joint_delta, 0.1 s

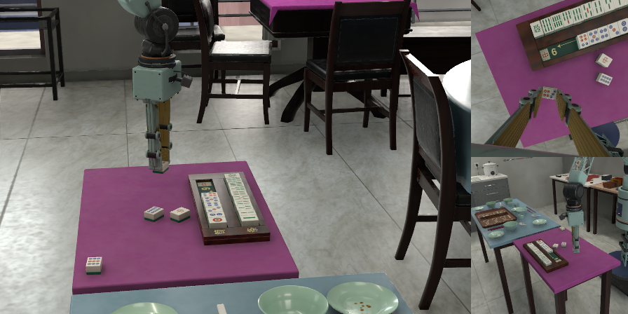R joints -47 53 93 1 35 46, 608 617 84, -1 0 -100, 0 -100 0, 37. Torso joints 161. Base. Camera 1344 -1051 736, -29 90 -34, 95 31 0

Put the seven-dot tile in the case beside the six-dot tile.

R526510473494510656491 B500500500
